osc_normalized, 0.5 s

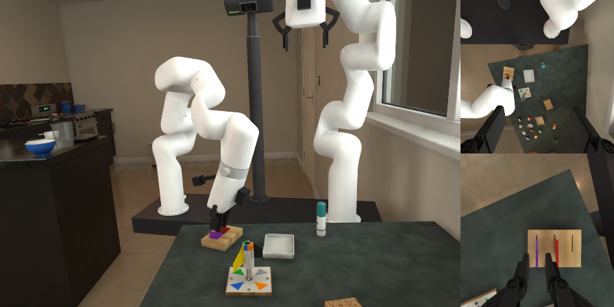R 425 -3 79, -8 -32 -94, -97 23 0, 24. L 281 220 531, 0 0 -100, 0 100 0, 89. Camera 1224 276 454, -94 -28 -22, -27 96 -6

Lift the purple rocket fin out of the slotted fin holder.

[-0.004, -0.014, -0.099, -0.007, 0.001, 0.006, 0.46, 0.000, 0.000, 0.000, 0.000, 0.000, 0.000, -1.00]
